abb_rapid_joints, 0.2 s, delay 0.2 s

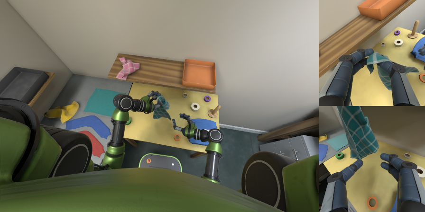R joints 11 -29 119 72 -92 15, 386 -73 240, 71 58 -40, 63 -77 1, 40, tips 0 -29 146, 12 28 147, -12 28 147. L joints -4 -15 136 48 -95 35, 465 62 350, 78 -41 -47, -61 -68 -41, 0, tips 0 4 142, 12 -5 145, -12 -6 144. Torso joints 751. Base. Camera 94 8 957, 45 6 -89, 13 -99 0
T_ROB_R: MoveAbsJ [10.6,-28.9,119.3,71.7,-92.4,15.0], vmax, fine, tool0;
T_ROB_R: g_MoveTo 40.3;
T_ROB_R: Set_thumb [0.0,-29.5,145.8];
T_ROB_R: Set_index [11.5,27.7,146.9];
T_ROB_R: Set_middle [-11.5,28.1,147.1];
T_ROB_L: MoveAbsJ [-4.3,-14.8,135.8,47.7,-95.4,34.8], vmax, fine, tool0;
T_ROB_L: g_MoveTo 0.0;
T_ROB_L: Set_thumb [0.0,3.7,142.0];
T_ROB_L: Set_index [11.5,-4.7,144.6];
T_ROB_L: Set_middle [-11.5,-6.0,144.1];
Set_torso [750.7];
Set_base [0.0,0.0,0.0];

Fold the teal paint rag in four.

T_ROB_R: MoveAbsJ [5.9,-29.4,122.7,69.2,-95.7,19.9], vmax, fine, tool0;
T_ROB_R: g_MoveTo 40.2;
T_ROB_R: Set_thumb [0.0,-28.8,145.0];
T_ROB_R: Set_index [11.5,27.3,146.9];
T_ROB_R: Set_middle [-11.5,28.4,147.0];
T_ROB_L: g_MoveTo 0.6;
T_ROB_L: Set_thumb [0.0,-10.7,133.6];
T_ROB_L: Set_index [11.5,7.2,138.3];
T_ROB_L: Set_middle [-11.5,6.0,139.0];
